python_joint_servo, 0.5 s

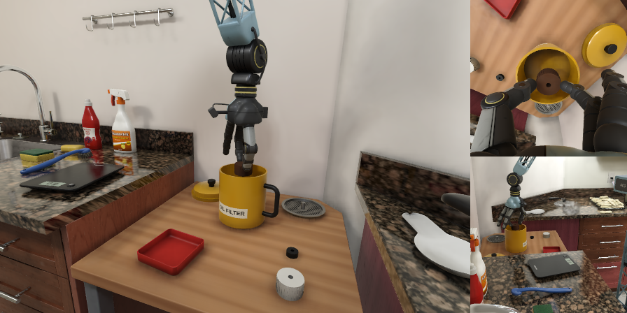R joints 56 61 10 87 -15 32 -52, 550 -563 190, 3 0 -100, 97 22 3, 45, tips 0 -35 176, 30 104 172, 0 33 178, -30 105 171. Torso joints 788. Camera -112 -523 368, 97 -2 -25, -2 -100 3
arm.servo_j([0.985, 1.072, 0.180, 1.516, -0.255, 0.550, -0.905])
arm.gripper.move(0.045)
arm.move_thumb(0.000, -0.035, 0.176)
arm.move_index(0.030, 0.104, 0.172)
arm.move_middle(0.000, 0.033, 0.178)
arm.move_ring(-0.030, 0.105, 0.171)
torso.move(0.788)

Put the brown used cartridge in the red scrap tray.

arm.servo_j([1.002, 0.961, 0.185, 1.663, -0.256, 0.523, -0.912])
arm.gripper.move(0.030)
arm.move_thumb(0.000, -0.028, 0.174)
arm.move_index(0.030, 0.098, 0.176)
arm.move_middle(0.000, 0.022, 0.175)
arm.move_ring(-0.030, 0.096, 0.176)
